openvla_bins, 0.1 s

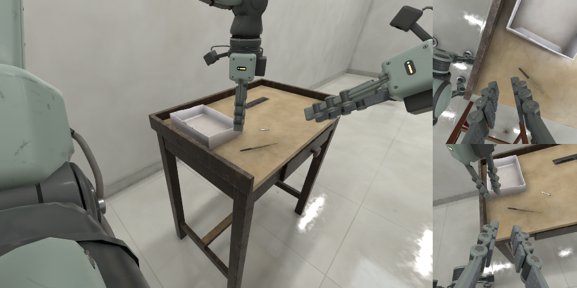R 198 -59 368, -53 23 82, 85 4 53, 22. L 59 -60 495, 0 84 55, 21 -54 82, 22. Camera 346, 0 -83 -55

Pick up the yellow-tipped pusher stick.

127 128 137 122 128 154 49 135 129 139 128 105 113 49
